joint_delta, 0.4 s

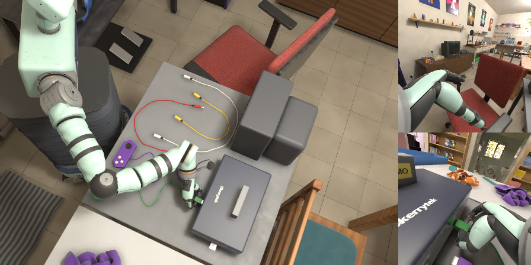R joints 47 81 -49 96 83 -120 -158, 493 -553 34, 40 -26 -88, -54 -84 1, 6, tips 13 26 90, 15 52 92, 6 38 53. L joints 8 85 17 134 80 -60 113, 479 281 235, 36 -67 -65, -89 -45 -3, 81, tips 13 10 103, 18 -89 104, 3 -89 105. Torso joints 184. Base. Camera 398 -811 1305, 10 38 -92, 99 -13 5

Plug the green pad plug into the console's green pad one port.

R508487502472488508477494t504517491i504483489m500500500 L504502494498499501501500 B500500500
